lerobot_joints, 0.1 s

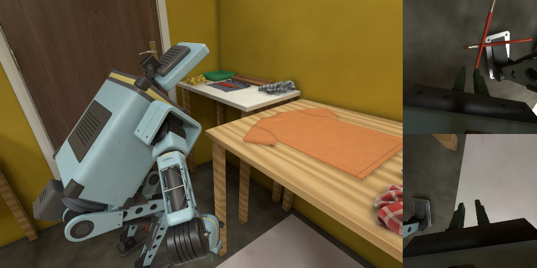R joints 3 54 -22 115 21 -52 23, 195 -368 221, 1 0 -100, 34 -94 0, 24. L joints -6 27 -24 100 6 -42 6, 50 240 150, -6 -13 -99, -41 -90 14, 18. Torso joints 82. Base. Camera -159 -841 1127, 54 72 -44, 78 -63 -6
{"right_j1.pos": 2.7, "right_j2.pos": 54.2, "right_j3.pos": -22.4, "right_j4.pos": 114.6, "right_j5.pos": 20.6, "right_j6.pos": -52.3, "right_j7.pos": 23.1, "right_grip.pos": 22, "left_j1.pos": -6.3, "left_j2.pos": 26.6, "left_j3.pos": -23.8, "left_j4.pos": 100.4, "left_j5.pos": 6.1, "left_j6.pos": -42.4, "left_j7.pos": 5.8, "left_grip.pos": 16, "t1.pos": 81.8, "forward.pos": 0.0, "left.pos": 0.0, "turn_left.pos": 0.0}

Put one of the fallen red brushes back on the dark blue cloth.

{"right_j1.pos": 2.7, "right_j2.pos": 54.2, "right_j3.pos": -22.5, "right_j4.pos": 114.5, "right_j5.pos": 20.6, "right_j6.pos": -52.3, "right_j7.pos": 23.1, "right_grip.pos": 22, "left_j1.pos": -7.0, "left_j2.pos": 24.1, "left_j3.pos": -24.4, "left_j4.pos": 97.6, "left_j5.pos": 3.2, "left_j6.pos": -40.0, "left_j7.pos": 6.1, "left_grip.pos": 16, "t1.pos": 81.8, "forward.pos": 0.0, "left.pos": 0.2, "turn_left.pos": 0.0}
